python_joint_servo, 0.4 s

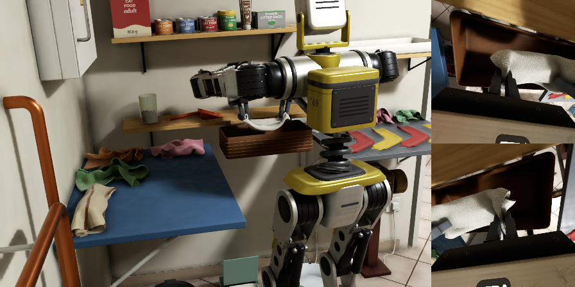R joints 69 28 -65 82 75 -92 58, 515 -106 108, 3 18 -98, -16 -97 -19, 10. L joints 79 16 -79 64 86 -86 37, 542 53 108, -4 -18 -98, -16 -97 18, 9. Torso joints 443. Base. Camera -1109 699 588, 91 -28 -31, -31 -95 -5
right.servo_j([1.198, 0.485, -1.141, 1.436, 1.307, -1.602, 1.019])
right.gripper.move(0.010)
left.servo_j([1.385, 0.281, -1.387, 1.112, 1.504, -1.501, 0.648])
left.gripper.move(0.009)
torso.move(0.443)
base.move(0.000, 0.000, 0.000)

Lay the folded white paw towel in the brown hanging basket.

right.servo_j([1.135, 0.466, -1.201, 1.366, 1.255, -1.493, 0.985])
right.gripper.move(0.006)
left.servo_j([1.300, 0.250, -1.414, 1.040, 1.445, -1.413, 0.605])
left.gripper.move(0.005)
